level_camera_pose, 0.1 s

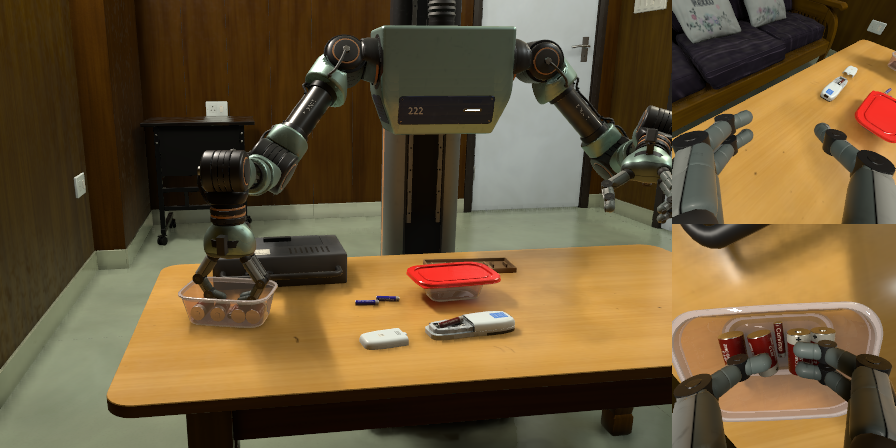R -181 392 990, 1 100 0, 99 -1 -16, 22, tips 0 -21 129, 12 17 131, -12 19 131. L 537 236 1052, -47 56 -69, -83 0 56, 68, tips 0 43 146, 12 -42 147, -12 -43 147. Base. Camera 420, 0 24 97, 100 0 0
R455598498501600500599499484022t500500500i500500500m500500500 L634559513453556431417500556068t500500500i500500500m500500500 B500500500

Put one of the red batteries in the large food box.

R455596498501600500599499484023t500499500m500501500
